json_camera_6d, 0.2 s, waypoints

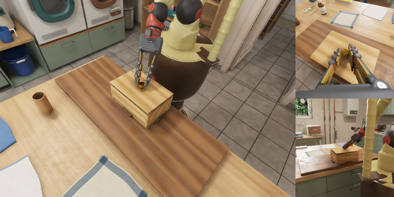R -22 -74 677, -23 97 2, -97 -23 11, 25. Camera 1505, 8 -65 -76
{"arm": {"position": [-0.022, -0.074, 0.677], "rotation": [-0.111, -0.005, -0.994, -0.967, -0.228, 0.109], "gripper": 0.025}}

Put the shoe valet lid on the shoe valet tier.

{"arm": {"position": [-0.021, -0.076, 0.679], "rotation": [-0.110, -0.006, -0.994, -0.967, -0.229, 0.109], "gripper": 0.015}}
